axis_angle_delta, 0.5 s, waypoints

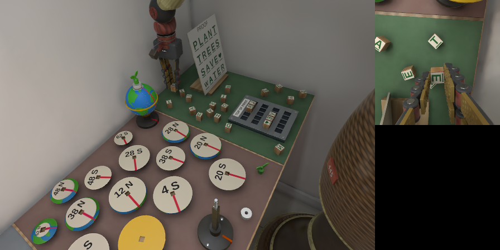R 694 -360 84, 1 0 -100, 96 -27 1, 21. Base. Camera 438 338 602, 21 -66 -72, -97 -21 -8

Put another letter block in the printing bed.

position: -9.6 4.7 1.0; rotation: 0.00 0.01 1.00 51.3; gripper: 1.3
base: 0.0 0.0 0.0
